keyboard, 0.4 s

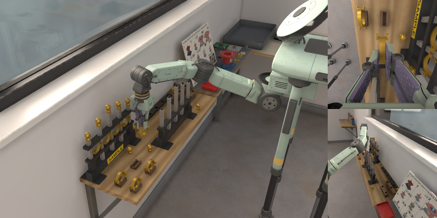R -93 897 1252, -1 100 0, -89 -1 46, 11. Base. Camera 1096, 0 55 84, 100 0 0

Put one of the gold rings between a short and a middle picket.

> d39 r70 w52 x11
